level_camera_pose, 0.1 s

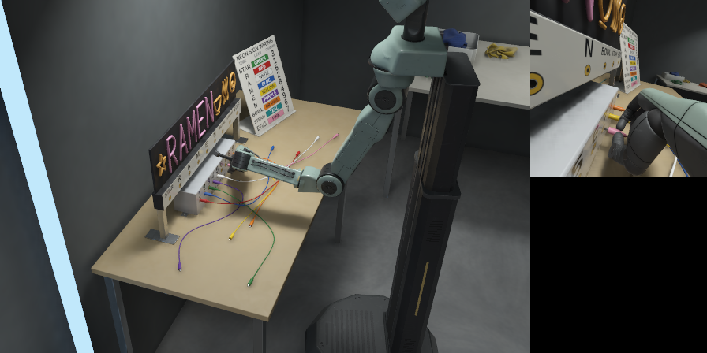R -129 1407 2012, -33 87 36, 38 -22 90, 0, tips 23 42 128, 25 66 131, 8 54 78, -14 50 70. Base. Camera 2305, 0 59 81, 100 0 0
R468852753467587536538478590000t500500500i500500500m500500500r500500500 B500500500

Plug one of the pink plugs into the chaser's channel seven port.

R467851753466587536538478590000t501504498i501497498
